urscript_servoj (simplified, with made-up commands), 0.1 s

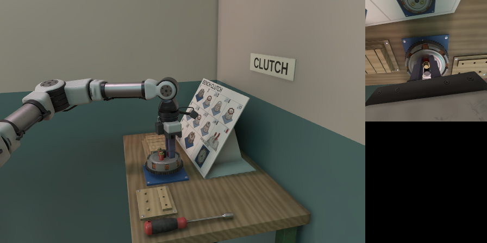R joints -51 104 89 90 76 91 -26, 786 47 74, 0 0 -100, -22 -97 0, 17. Torso joints 571. Base. Camera 345 -682 464, 53 79 -31, 82 -57 -2
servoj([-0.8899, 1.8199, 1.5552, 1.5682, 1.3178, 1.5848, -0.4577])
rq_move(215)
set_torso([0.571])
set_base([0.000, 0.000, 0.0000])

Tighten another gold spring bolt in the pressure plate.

servoj([-0.8875, 1.7768, 1.5525, 1.5805, 1.3632, 1.5863, -0.0184])
rq_move(255)
set_torso([0.569])
set_base([0.000, 0.000, 0.0001])
